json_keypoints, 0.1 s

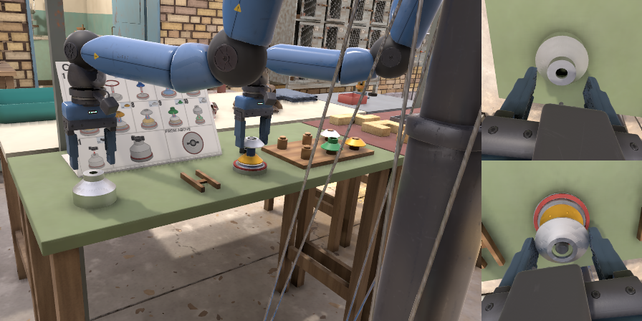R 411 5 84, -1 0 -100, 0 -100 0, 69. L 406 425 93, 0 0 -100, 0 -100 0, 64. Base. Camera -408 623 379, 77 -55 -33, -56 -82 6
{"right": {"points": [411.5, 5.0, 204.2, 410.8, 49.1, 84.1, 410.8, -40.0, 84.3]}, "left": {"points": [406.1, 424.5, 213.3, 405.9, 382.6, 93.2, 405.8, 466.5, 93.3]}, "base": [0.0, 0.0, 0.000]}

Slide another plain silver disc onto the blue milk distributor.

{"right": {"points": [411.3, 4.7, 181.2, 410.8, 46.6, 61.1, 410.8, -37.5, 61.3]}, "left": {"points": [406.3, 424.4, 213.2, 406.1, 382.5, 93.2, 406.1, 466.4, 93.3]}}
